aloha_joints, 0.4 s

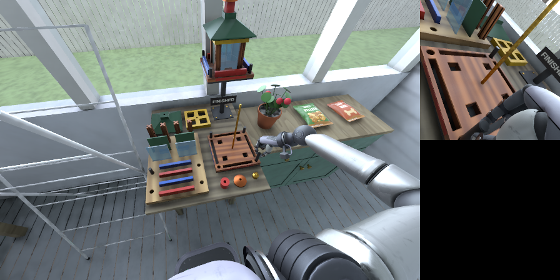R joints 120 93 44 102 -67 -43 -27, 431 -331 877, -9 19 -98, 90 44 0, 3, tips 12 28 104, 13 50 105, 6 38 54, -9 36 48. Torso joints 773. Base. Head -15 51. Camera 123 -23 1440, 61 -17 -78, -27 -96 0
[2.087, 1.626, 0.766, 1.785, -1.173, -0.753, -0.464, 0.04, 0.012, 0.028, 0.104, 0.013, 0.050, 0.105, 0.006, 0.038, 0.054, -0.009, 0.036, 0.048, 0.773, 0.000, 0.000, 0.000, -0.269, 0.890]

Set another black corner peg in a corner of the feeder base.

[2.074, 1.615, 0.738, 1.766, -1.122, -0.709, -0.520, 0.00, 0.013, 0.034, 0.102, 0.014, 0.044, 0.103, 0.006, 0.038, 0.054, -0.009, 0.036, 0.048, 0.773, 0.000, 0.000, 0.000, -0.268, 0.890]
